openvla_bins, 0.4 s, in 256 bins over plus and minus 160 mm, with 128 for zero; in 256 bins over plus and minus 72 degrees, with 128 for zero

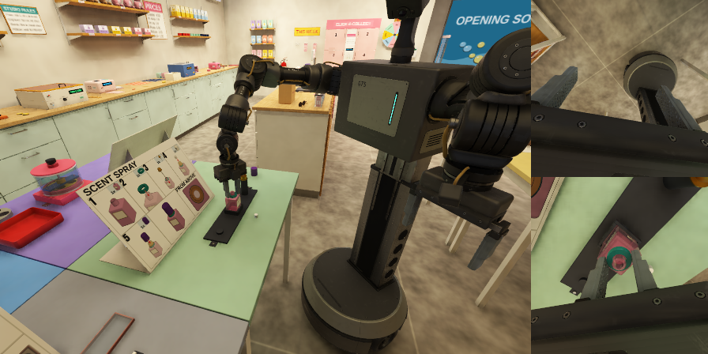R -125 59 910, 1 87 50, 80 -31 51, 33. L 317 112 438, 1 87 49, -45 -44 78, 110. Base. Camera 592, -1 -87 -49

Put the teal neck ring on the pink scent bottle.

128 128 128 128 128 128 116 128 128 128 128 128 128 255 128 128 128
